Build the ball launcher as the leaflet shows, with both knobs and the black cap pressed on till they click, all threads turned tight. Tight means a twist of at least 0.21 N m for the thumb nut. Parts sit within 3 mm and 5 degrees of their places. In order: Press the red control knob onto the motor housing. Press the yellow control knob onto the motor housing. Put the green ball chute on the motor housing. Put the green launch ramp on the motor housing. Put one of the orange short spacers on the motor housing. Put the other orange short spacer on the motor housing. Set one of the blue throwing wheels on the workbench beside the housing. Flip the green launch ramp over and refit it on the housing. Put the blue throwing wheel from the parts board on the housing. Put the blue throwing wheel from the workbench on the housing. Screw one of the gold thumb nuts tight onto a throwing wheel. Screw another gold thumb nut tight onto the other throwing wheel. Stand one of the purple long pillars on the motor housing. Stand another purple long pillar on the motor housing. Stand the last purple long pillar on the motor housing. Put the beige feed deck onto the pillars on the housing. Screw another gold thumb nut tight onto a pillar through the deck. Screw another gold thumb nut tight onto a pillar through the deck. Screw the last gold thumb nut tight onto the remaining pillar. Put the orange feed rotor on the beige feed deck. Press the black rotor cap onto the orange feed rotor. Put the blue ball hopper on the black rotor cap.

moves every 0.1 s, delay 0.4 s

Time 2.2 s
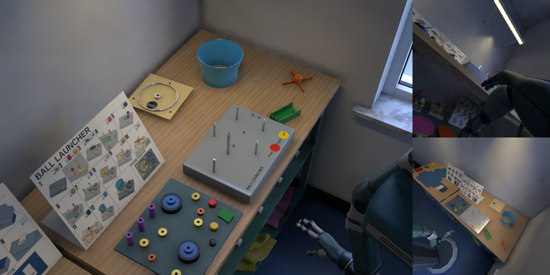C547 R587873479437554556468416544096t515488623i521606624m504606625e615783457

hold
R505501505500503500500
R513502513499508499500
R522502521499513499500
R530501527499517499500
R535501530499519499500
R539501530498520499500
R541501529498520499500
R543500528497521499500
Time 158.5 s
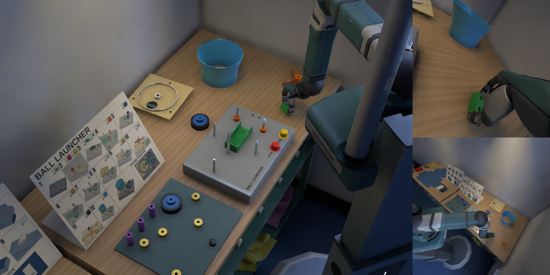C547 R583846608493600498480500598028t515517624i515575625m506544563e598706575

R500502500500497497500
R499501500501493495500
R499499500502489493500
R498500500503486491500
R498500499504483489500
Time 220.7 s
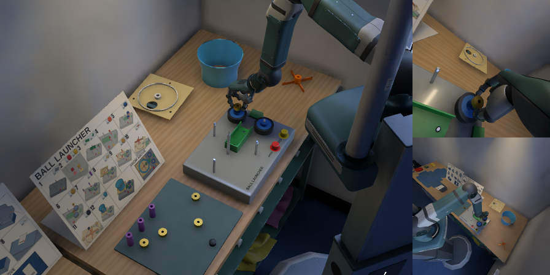C547 R533820582500600500431500572015t508526624i522569625m507544570e567681552

R494497500
R488496500499499500500
R481497498500497500500
R481499494500496500500
R498499484
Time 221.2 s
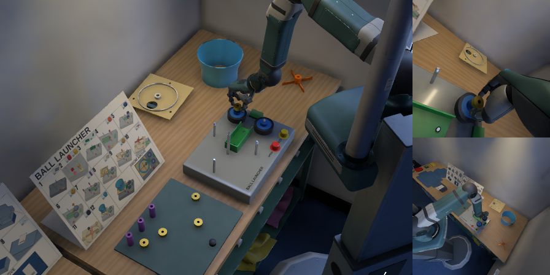C547 R532820582500600500431500572018t515524624i515570625m506543574e567681552

R518499478
R523498494500503500500
R520500514500505500500
R521501522500507500500
R524501521500507500500
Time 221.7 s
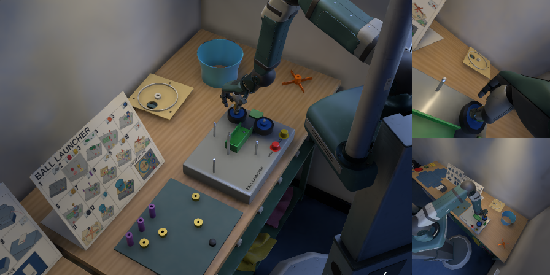C547 R528819578500600499428501569018t515523625i515570625m506543574e564680549

R509501525500505500500i499494499
R489501526
R480501507500498499500i500499500
R480500485500494499500
R477499478500493500500
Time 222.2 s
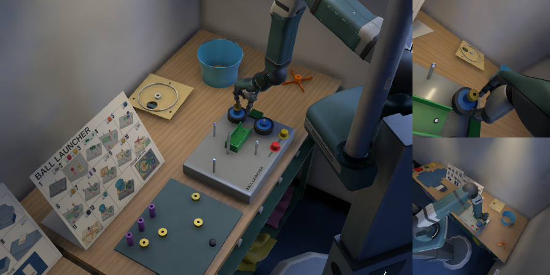C547 R538819584500600500435500576019t515524625i515571626m506543574e569679554

R476499479500493501500t506502500
R493499477t508506500
R514500477500499500500t505507499
R522499494500503500500t501502500
R520499514500505500500t499500500
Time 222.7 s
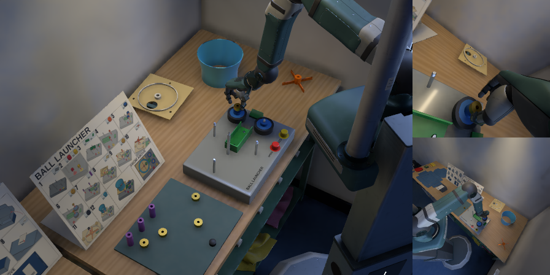C547 R529819583500600499430501571024t510517625i515570625m506543574e566681552

R521500521500507500500
R524502520500507500500
R509501524500505500500i499494499
R489500526
R480501508500498500500i500499500
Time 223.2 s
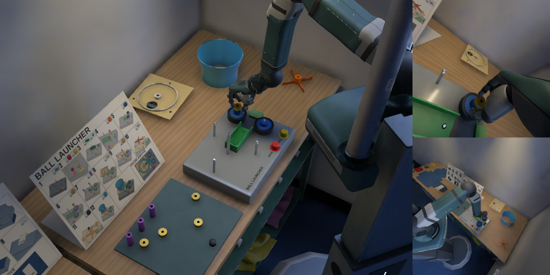C547 R534819580500600500431500572019t516524624i516574626m506543574e566679551

R480501485500494499500
R477500477500493500500
R476499478500493500500
R493499477t508506500
R514499477t505506499
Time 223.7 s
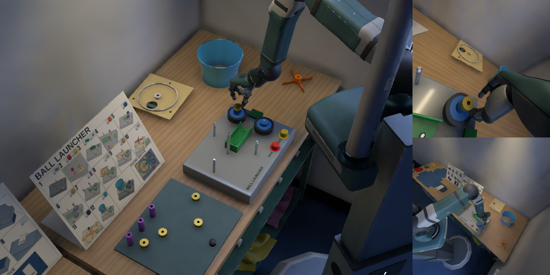C547 R533820588500600499434500575018t513524624i515570625m506543574e569681554

R522499494500503501500t501502500
R520499514500505501500t499500500
R521501521500507500500
R524501521500507499500
R509501525500505500500i499494499
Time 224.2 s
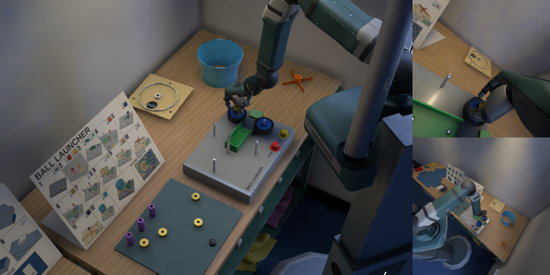C547 R531819576500600500428501570017t517524624i515570625m506543574e564680549

R489500526500502500500
R480501507500498499500i500499500
R480501485500494499500
R477500477500493500500
R476499478500493501500
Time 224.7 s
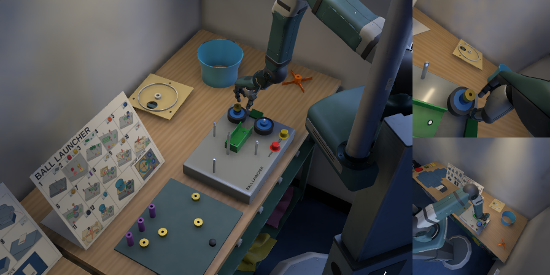C547 R537819587499600500435500576018t516524624i515570625m506543574e570680555

R493499477t508506500
R514500478t505506499
R523499494500503500500t501502500
R520499514500505500500t499500500
R521500521500507500500
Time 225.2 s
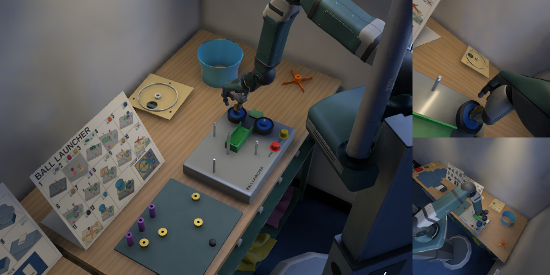C547 R526819581500600500428500570020t514521625i515570626m506543574e565681550

R524501520500507500500
R510501524500505500500
R489501526
R479501508500498499500
R480501486500494499500
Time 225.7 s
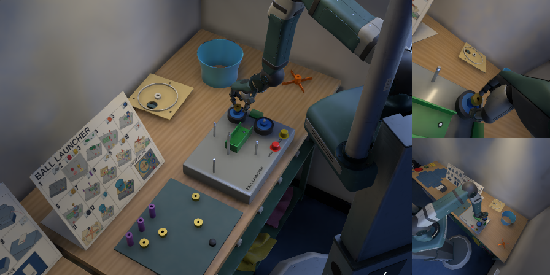C547 R536819582500600500433500574020t516524624i515574626m506543574e567680552

R477499478500493500500
R476499478500493501500
R493499476t508507500
R514500477
R522499494500503500500t501502500
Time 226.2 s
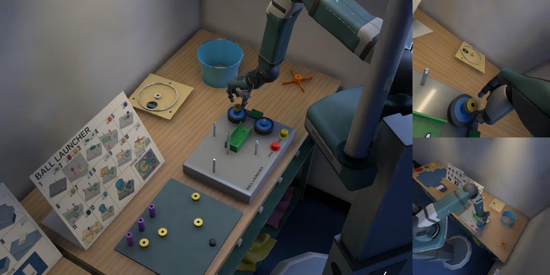C547 R531820585501600499431501573021t509520624i515570626m506543574e568681553

R520499514500505500500t499500500
R521500521500507500500
R524501521500507500500
R510501525500505500500
R489501526
